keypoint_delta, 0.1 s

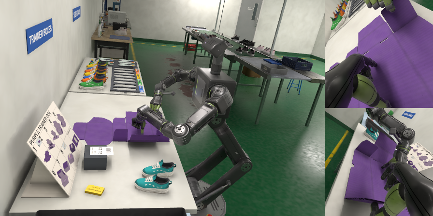R 50 771 1687, -5 94 -33, -14 -33 -93, 37, tips 14 10 111, 15 81 111, 6 43 74, -10 40 66, -21 39 60. L -48 827 1532, 0 100 1, 27 1 -96, 72, tips 15 13 123, 15 -104 124, 6 -43 74, -10 -41 66, -21 -39 60. Base. Camera 839, 5 39 92, 99 -12 0

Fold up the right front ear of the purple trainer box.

R505492477499500488498489481t499496505i499503505m500500500r500500500l500499500 L501518498499501515507501487t501476505i501512503m500500500r500500500l500500499
